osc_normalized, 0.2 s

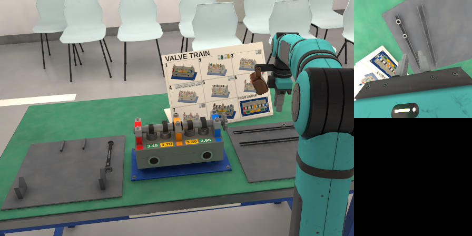R 749 -109 899, 0 0 -100, -100 5 0, 27. Camera -269 224 1500, 85 3 -53, 0 -100 -5

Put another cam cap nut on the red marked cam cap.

[0.060, -0.124, -0.185, 0.005, 0.001, 0.577, 0.52]
